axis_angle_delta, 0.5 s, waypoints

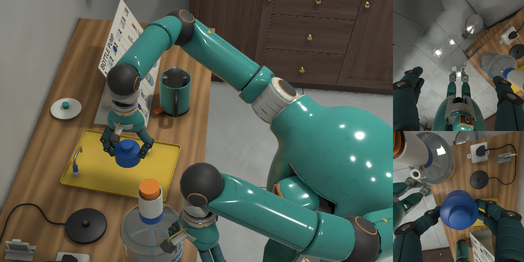R 422 -352 358, 1 0 -100, 64 -76 0, 56, tips 0 -37 145, 12 37 146, -12 37 146. L 506 32 442, 0 0 -100, 0 -100 0, 126, tips 0 75 145, 12 -74 147, -12 -74 147. Base. Camera 872 440 1364, -45 -53 -72, -79 62 4

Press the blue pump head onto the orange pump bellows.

right position: 2.4 12.4 8.9; rotation: 0.71 0.65 0.25 0.1; gripper: 4.2; thumb: 0.0 3.9 -1.5; index: 0.0 -3.2 -0.9; middle: 0.0 -3.2 -0.9
left position: 0.0 0.0 0.0; rotation: -0.54 -0.84 -0.10 0.1
base: 0.0 0.0 0.0
